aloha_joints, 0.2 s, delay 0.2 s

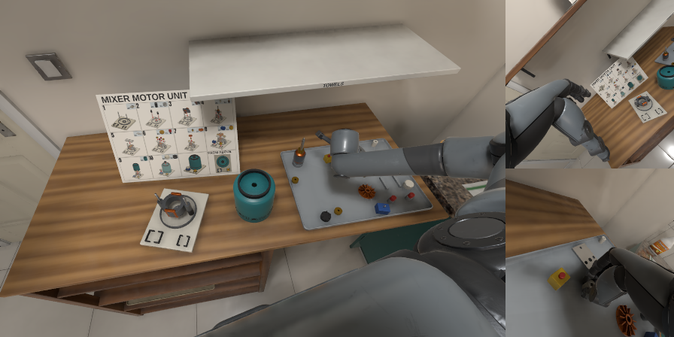R joints 33 78 -77 96 34 -65 130, 486 -511 923, 0 0 -100, 25 -97 0, 9, tips 17 33 123, 24 58 125, 6 59 125, -13 40 62. L joints 15 89 44 124 110 -103 25, 390 328 1487, 0 1 -100, -94 34 0, 96, tips 17 13 122, 29 -106 123, 6 -107 125, -18 -107 121. Torso joints 844. Base. Head -20 54. Camera 119 -25 1590, 56 -20 -80, -34 -94 0
[0.261, 1.546, 0.765, 2.170, 1.916, -1.801, 0.438, 1.00, 0.017, 0.013, 0.122, 0.029, -0.106, 0.123, 0.006, -0.107, 0.125, -0.018, -0.107, 0.121, 0.575, 1.361, -1.350, 1.679, 0.595, -1.133, 2.273, 0.09, 0.017, 0.033, 0.123, 0.024, 0.058, 0.125, 0.006, 0.059, 0.125, -0.013, 0.040, 0.062, 0.844, 0.000, 0.000, 0.000, -0.343, 0.935]

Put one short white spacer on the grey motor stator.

[0.261, 1.546, 0.766, 2.171, 1.915, -1.801, 0.438, 1.00, 0.017, 0.013, 0.122, 0.029, -0.106, 0.123, 0.006, -0.107, 0.125, -0.018, -0.107, 0.121, 0.578, 1.375, -1.344, 1.696, 0.602, -1.142, 2.269, 0.00, 0.019, 0.051, 0.117, 0.023, 0.048, 0.122, 0.006, 0.050, 0.121, -0.013, 0.041, 0.058, 0.845, 0.000, 0.000, 0.000, -0.343, 0.935]
